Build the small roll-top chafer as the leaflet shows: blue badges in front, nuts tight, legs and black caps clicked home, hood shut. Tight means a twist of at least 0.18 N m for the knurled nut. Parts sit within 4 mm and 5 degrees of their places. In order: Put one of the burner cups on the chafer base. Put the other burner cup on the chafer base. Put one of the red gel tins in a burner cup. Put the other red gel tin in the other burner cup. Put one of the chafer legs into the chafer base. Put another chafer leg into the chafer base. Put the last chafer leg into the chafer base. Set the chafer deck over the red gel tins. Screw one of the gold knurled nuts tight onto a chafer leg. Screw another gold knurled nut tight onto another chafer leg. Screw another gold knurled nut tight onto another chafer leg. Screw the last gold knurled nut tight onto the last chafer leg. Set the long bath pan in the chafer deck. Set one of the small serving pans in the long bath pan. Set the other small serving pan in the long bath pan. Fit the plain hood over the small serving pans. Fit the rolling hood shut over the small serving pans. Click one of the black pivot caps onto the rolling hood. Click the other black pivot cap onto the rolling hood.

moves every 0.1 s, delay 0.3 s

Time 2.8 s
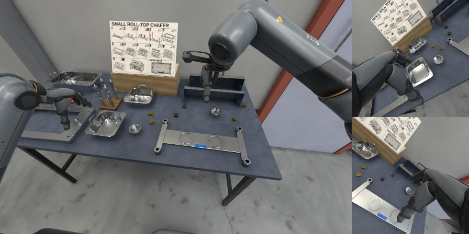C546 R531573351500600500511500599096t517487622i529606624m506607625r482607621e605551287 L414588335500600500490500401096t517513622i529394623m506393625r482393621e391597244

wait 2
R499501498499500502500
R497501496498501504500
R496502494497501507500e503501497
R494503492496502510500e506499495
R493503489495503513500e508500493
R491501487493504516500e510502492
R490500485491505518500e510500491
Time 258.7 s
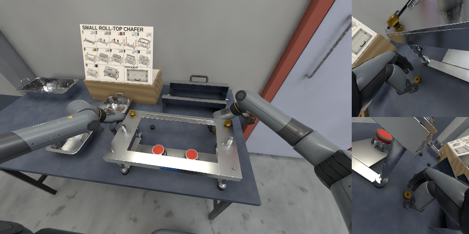C546 R559646362500600500401500512039t517519624i526574625m506575625r487540566e604583278 L437635355500600500439500420041t517482624i526424625m506424624r487460567e382564260

Rt500503500i500497500m500497500
Rt500508500i499492500m500491500
Rt500512500i499488500m500487500
Rt500512500i499489500m500489500
Rt500503499i500498499m500498499
Rt501508497i500498498m500497497r500500498
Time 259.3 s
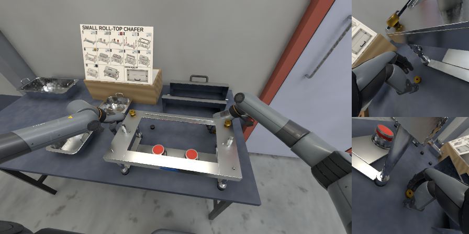C546 R559647362500600500401500512028t517524624i526569625m506568625r487540566e604583278 L437635355500600500439500420041t517482624i526424625m506424624r487460567e382564260

Rt502514495i500495497m500495496r500500497
Rt502515495i499493498m500494497
Rm500493498r500500497
Rt501513497r500500497
Rt501512497
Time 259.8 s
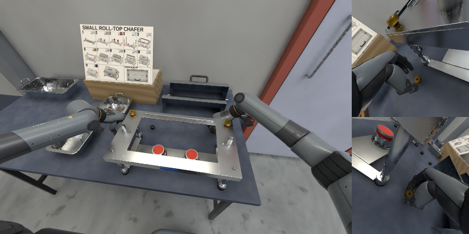C546 R559647362500600500401500512018t517530623i525565624m506564624r487540564e604583278 L437635355500600500439500420041t517482624i526424625m506424624r487460567e382564260

Rr500500497
hold
L500501500
Rr500501498 L501507501
L502514502i500501499m500501500
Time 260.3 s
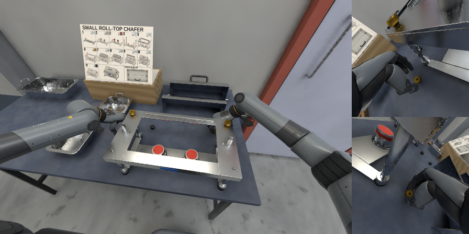C546 R559647362500600500401500512018t517530623i525565624m506564624r487540560e604583278 L437635355500600500439500420041t517482624i526424625m506424624r487460567e382564260

L502516502
Rr500501499 L501516500t499499500i500501500m500502500
L500515499
L500514499
L501509500
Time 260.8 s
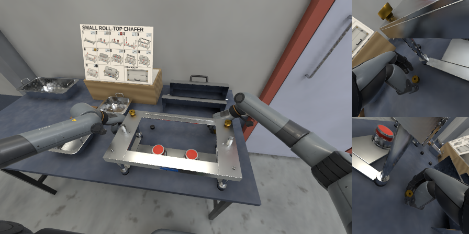C546 R559647362500600500401500512018t517530623i525565624m506564624r487541557e604583278 L437640356500600500440500420041t517482624i526425624m506424624r487460567e383567261

L500503500
hold
Lt500496500i500503500m500502500
Lt500491500i499509500m500508500
L500500500t500487500i499513500m500512500
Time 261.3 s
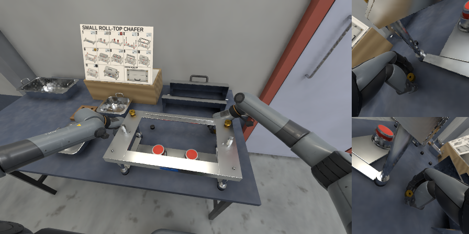C546 R559647362500600500401500512018t517530623i525565624m506564624r487542557e604583278 L437646356501600500440500420039t516481624i526426625m506426624r487460567e384571261

Lt500488500i499511500m500512500
Lt501496499i500503499m500501500
L500500500500500501500t501491497i500503498m500501498r500500498
Lt502485495i500506498m500504497r500500497
Lt502485495i499507498m500506497r500500497
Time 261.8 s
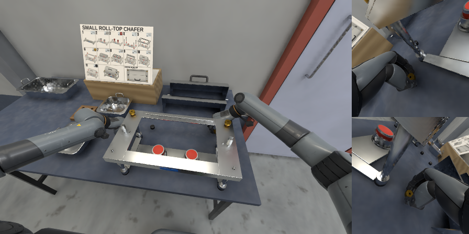C546 R559647362500600500401500512018t517530623i525565624m506564624r487542557e604583278 L438646356501600500440500420019t516472625i525436626m506436625r487460567e384571261

Lt501486496i499510498m500508498r500500497
Li499510497r500500497
Lr500500497
Lm500507497r500500497
hold
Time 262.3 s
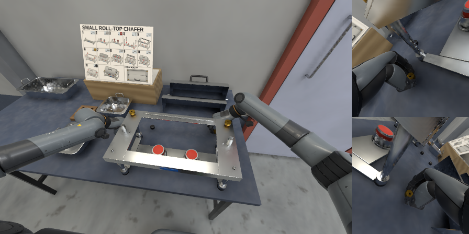C546 R559647362500600500401500512018t517530623i525565624m506564624r487542557e604583278 L437646356500600500440500420017t517469623i525436625m506435624r487460563e384571262

R500497499 L500497499r500499497
R500485499500503500500 L500485499
R500473498500507500500 L499472500
R500465496500512500500 L499459500i499508498r500499499
R500464495500516500500 L500452500
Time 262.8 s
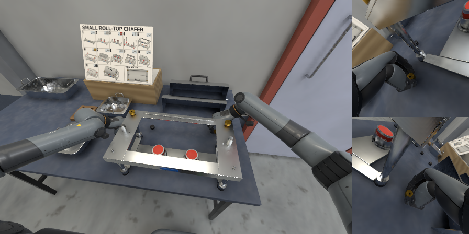C546 R559646361500600500401500513018t517530623i525565624m506564624r487542557e604583278 L438645356500600500440500420017t517470623i525437625m506436624r487459558e384571261

R499465496500518500500e520484486 L500449500
R499465496500519500500 L499449500500499499500
R499465496500518501500 L499449501
R499466495500518501500 L500449501
R499465495500518500500 L500449501
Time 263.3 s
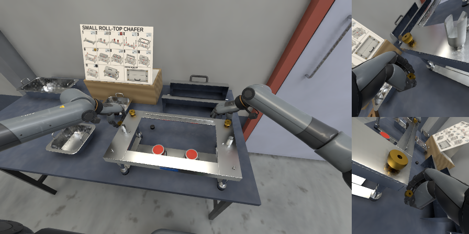C546 R558625360501600500410501543018t517530623i525564624m506564624r487542557e616574270 L437618356500600501440500420017t517470623i525436625m506436624r487458557e381554259

R499465496500518500500 L499450500
R498465496499518501500 L499450500
R498465496499518501500 L500448501
R499465496500518500500 L500449501
R499466495500518500500 L500451500
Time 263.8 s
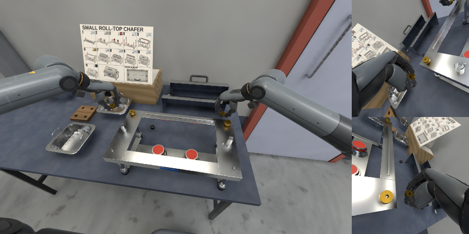C546 R558606358500600500430500571018t517530623i525564624m506564624r487542557e621567265 L437590356500600501440501420017t517470623i525436625m506436624r487458557e381541257

R499467496500518500500 L500457500
R499469497500516500500 L500465500e502499507
R499482498500509500500 L500481501e502498506
R499494499 L500494501e501500503
R500500500499500500500 L500500500
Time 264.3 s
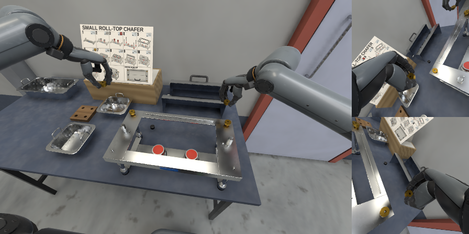C546 R557588356500600500458500591018t517530623i525564624m506564624r487542557e623560265 L438565356500600501439500420017t517470623i525436625m506436624r487458557e383539260

hold
hold
hold
R500497500e501494499 L500497500e500497501
R500492500e501489499 L500491500e500492501
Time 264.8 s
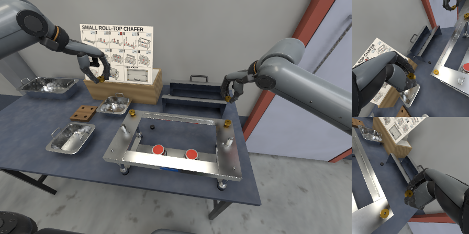C546 R557586355500600500460500592018t517530623i525564624m506564624r487542557e623560265 L438563356500600500439500420017t517470623i525436625m506436624r487458557e383538260

R500485499e501485499 L500485500e500485500
R500480499e500481500 L500480499e500481500
R500475500e500478500 L500475499e500479501
R500472500e500476501 L500473499e501479502
R500478500e500480500 L500479500e501482501
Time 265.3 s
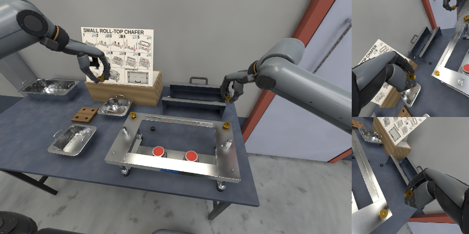C546 R557586355500600500460500592018t517530623i525564624m506564624r487542557e623559265 L437563356500600500439500420017t517470623i525436625m506436624r487458557e383539261

R501486500e500485499 L500485500e500485501
R500483500e500483499 L500482500e500482501
R500479499e500479500 L500479500e500479500
R500478499e500479500 L500479499e500479501
R500479499e500479500 L500479499e500478500
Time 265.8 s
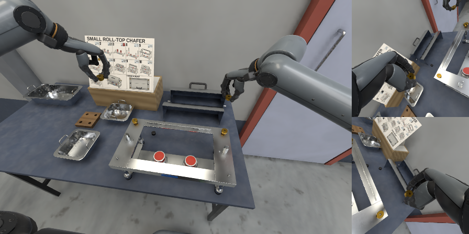C546 R557585355500600500460500592018t517530623i525564624m506564624r487542557e623558265 L437562356500600500439500420017t517470623i525436625m506436624r487458557e383539261

R500480500e500479500 L500479500e500478500
R500479500e500479500 L500478500e500478501
R500478500e500478500 L500478500e500478500
R500477500e500477500 L500477500e500478500
R500478499e500478500 L500478499e500478500
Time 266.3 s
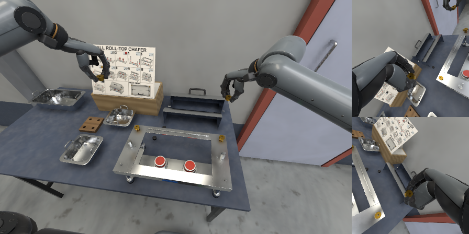C546 R557585355500600500460500592018t517530623i525564624m506564624r487542557e623559265 L437562356500600500439500420017t517470623i525436625m506436624r487458557e383539261

R500478499e500479500 L500479499e500478500
R500481500e500479499 L500481500e500478500
R500485500e501481499 L500485500e500478499
R500491500e500488499 L500491500e500485498
hold
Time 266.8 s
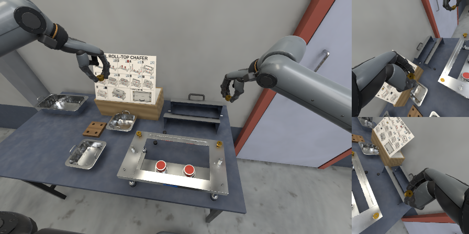C546 R557585355500600500460500592018t517530623i525564624m506564624r487542557e623559265 L437562356500600500439500420017t517470623i525436625m506436624r487458557e383539261

R500499500
hold
hold
hold
B500500499
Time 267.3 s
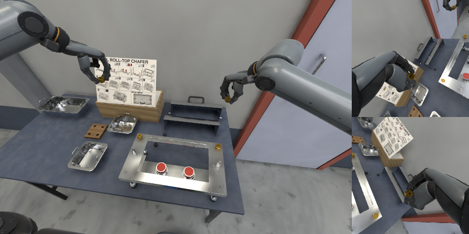C546 R557586355500600500460500592018t517530623i525564624m506564624r487542557e623559265 L437564356500600500439500420017t517470623i525436625m506436624r487458557e383539260

B500500495
B500500487
B500500477
R502500500 L502499500 B500500469
L503499500 B500500462
B500500455
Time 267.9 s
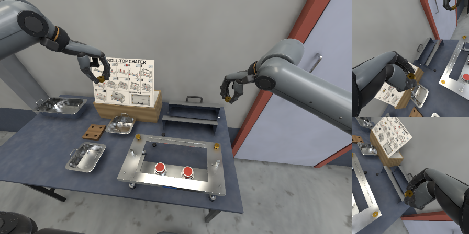C546 R557586355500600500460500592018t517530623i525564624m506564624r487542557e624559265 L438564356500600500439500420017t517470623i525436625m506436624r487458557e383538260

R501499499 B500500449
R501499499 B500500443
B500500437
R501500499500501500500 L502499500 B500500432
B500500428
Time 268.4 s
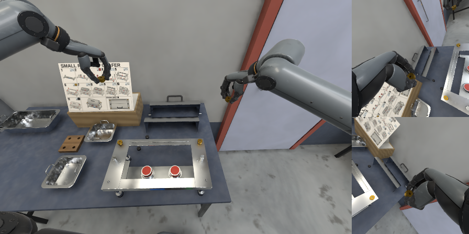C546 R557586355500600500460500592018t517530623i525564624m506564624r487542557e623559265 L438564356500600500439500420017t517470623i525436625m506436624r487458557e383539261

B500500424
R501499499 B500500421
B500500419
Lt500486496i499509497r500499500 B500500418
B500500418
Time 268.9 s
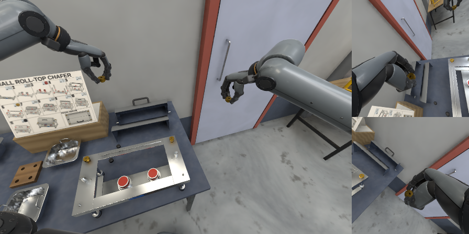C546 R558586355500600500461500592018t517530623i525564624m506564624r487542557e623559264 L438564356500600500439500420017t517470623i525436625m506436624r487458557e383539261

B500500419
B501500420
B501500422
B500500425
B500500429
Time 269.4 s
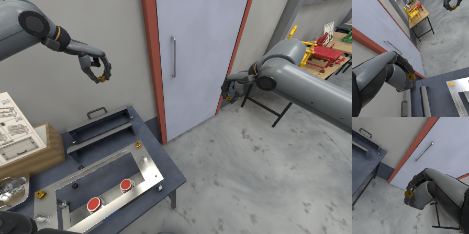C546 R558586355500600500461500592018t517530623i525564624m506564624r487542557e623559264 L438564356500600500439500420017t515470623i525437625m506436624r486457557e383539261

B500500433
B500500439
L499500499 B500500444
R499500500 B500500451
B500500458
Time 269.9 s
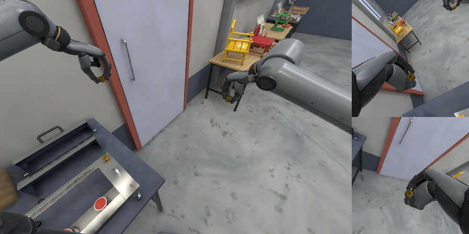C546 R558586355500600500461500592018t517530623i525564624m506564624r487542557e623559264 L438563356500600500439500420017t515470623i525437625m506436624r486457557e383539261

R499499500 Lt503486496 B500500466
R498499500 L498500499 B500500473
B500500481
B500500489
L498499499 B499500497
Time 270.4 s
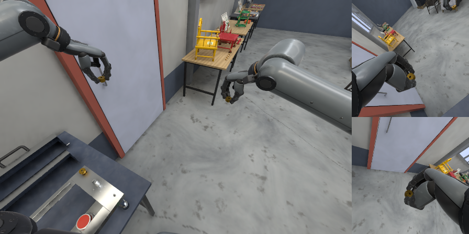C546 R557586355500600500461500592018t517530623i525564624m506564624r487542557e623559265 L438564356500600500439500420017t516470624i525437625m506436624r486457557e382539261

B495500502
B487500507
R499498498 B478500511
R499497496501499500500 B469500515
B462499518
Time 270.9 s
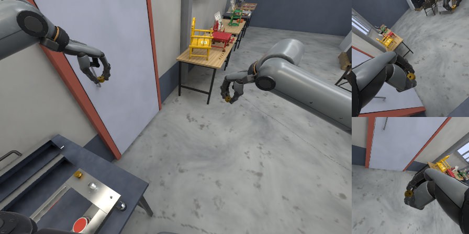C546 R557587355500600499461501592018t517530623i525564624m506564624r487542557e623559263 L437564356500600500439500420017t516470624i525437625m506436624r486457557e383538259

B455499521
R498499498 L499499498 B449499523
B444499523
B439499527
B435498528
